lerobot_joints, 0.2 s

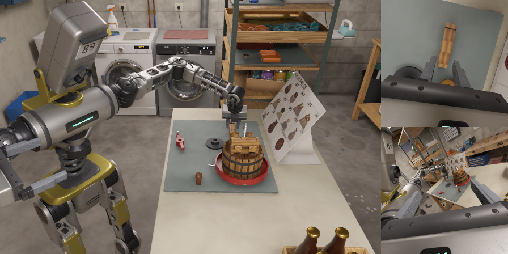R joints 32 45 21 118 -47 85 -8, 320 -213 413, 8 99 -7, 96 -9 -25, 110. L joints 58 95 -75 82 -103 82 115, 275 659 67, -19 27 -94, 82 57 0, 37. Torso joints 481. Base. Camera 915 -430 836, -54 65 -53, 77 64 0
{"right_j1.pos": 31.9, "right_j2.pos": 45.0, "right_j3.pos": 21.0, "right_j4.pos": 118.3, "right_j5.pos": -47.4, "right_j6.pos": 85.4, "right_j7.pos": -8.5, "right_grip.pos": 100, "left_j1.pos": 58.1, "left_j2.pos": 94.7, "left_j3.pos": -74.8, "left_j4.pos": 82.1, "left_j5.pos": -103.1, "left_j6.pos": 81.7, "left_j7.pos": 115.4, "left_grip.pos": 33, "t1.pos": 481.2, "forward.pos": 0.0, "left.pos": 0.0, "turn_left.pos": 0.0}

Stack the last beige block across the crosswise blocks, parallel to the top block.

{"right_j1.pos": 31.9, "right_j2.pos": 45.0, "right_j3.pos": 21.0, "right_j4.pos": 118.3, "right_j5.pos": -47.4, "right_j6.pos": 85.4, "right_j7.pos": -8.5, "right_grip.pos": 100, "left_j1.pos": 58.1, "left_j2.pos": 94.6, "left_j3.pos": -74.7, "left_j4.pos": 82.0, "left_j5.pos": -103.2, "left_j6.pos": 81.8, "left_j7.pos": 115.3, "left_grip.pos": 33, "t1.pos": 481.2, "forward.pos": -0.3, "left.pos": 0.0, "turn_left.pos": 0.0}
